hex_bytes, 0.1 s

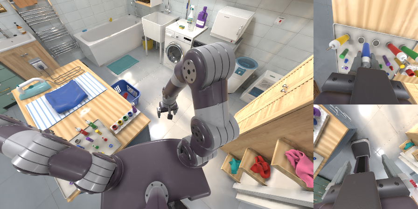R 66 623 329, 0 100 0, 98 0 21, 94. L -659 730 175, 0 100 -1, 66 1 75, 27. Base. Camera 894, 0 84 54, 100 0 0

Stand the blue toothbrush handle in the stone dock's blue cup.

8008008008008008000007B691B7A9800800800C37800800800
